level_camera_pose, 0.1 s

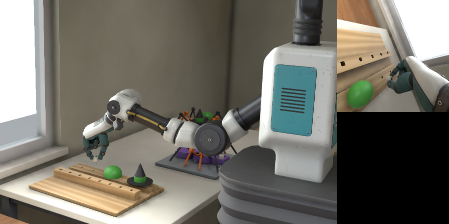R -214 587 1721, 1 97 26, -100 0 3, 3, tips 15 34 124, 16 60 126, 6 44 71, -10 40 63, -21 39 56. Base. Camera 663, 1 24 97, 100 -3 0
R447647680501597526400500503003t500500500i500500500m500500500r500500500l500500500 B500500500

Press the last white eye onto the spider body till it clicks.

R456639684503597525401500514000t501514496i502489496m500500497r500500497l501501498
